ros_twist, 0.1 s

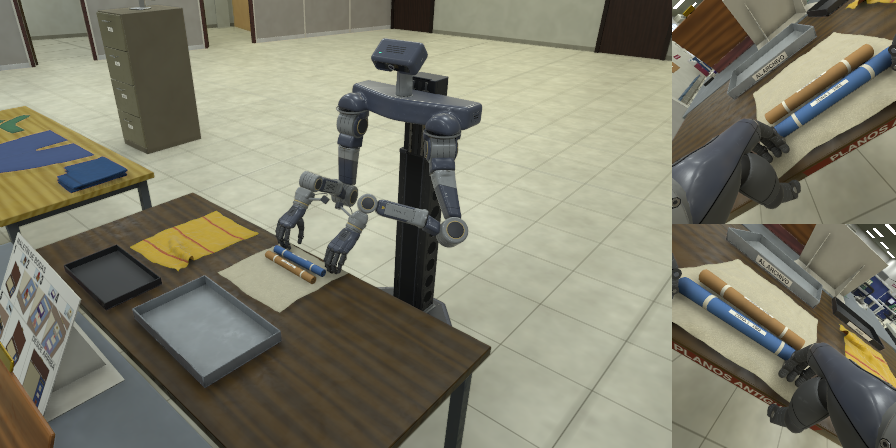R 499 -117 14, 6 7 -100, 100 1 6, 41, tips 15 19 124, 21 74 125, 4 76 126, -13 75 122, -28 76 109. L 498 100 15, 6 -6 -100, -100 -1 -6, 42, tips 15 -19 125, 21 -75 125, 4 -77 126, -13 -75 121, -27 -77 110. Base. Camera 1560 1158 990, -62 -62 -48, -70 71 -1

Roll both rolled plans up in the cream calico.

right_twist: {linear: {x: -0.030, y: 0.002, z: -0.017}, angular: {x: 0.00, y: -0.64, z: 0.00}}
right_gripper: {position: 0.041}
right_thumb: {thumb_x: 0.000, thumb_y: 0.000, thumb_z: 0.000}
right_index: {index_x: 0.000, index_y: 0.000, index_z: 0.000}
right_middle: {middle_x: 0.000, middle_y: 0.000, middle_z: 0.000}
right_ring: {ring_x: 0.000, ring_y: 0.000, ring_z: 0.000}
right_little: {little_x: 0.000, little_y: 0.000, little_z: 0.000}
left_twist: {linear: {x: -0.028, y: 0.002, z: -0.018}, angular: {x: 0.02, y: -0.64, z: -0.01}}
left_gripper: {position: 0.041}
left_thumb: {thumb_x: 0.000, thumb_y: 0.000, thumb_z: 0.000}
left_index: {index_x: 0.000, index_y: 0.000, index_z: 0.000}
left_middle: {middle_x: 0.000, middle_y: 0.000, middle_z: 0.000}
left_ring: {ring_x: 0.000, ring_y: 0.000, ring_z: 0.000}
left_little: {little_x: 0.000, little_y: 0.000, little_z: 0.000}
cmd_vel: {linear: {x: 0.000, y: 0.000}, angular: {z: 0.00}}
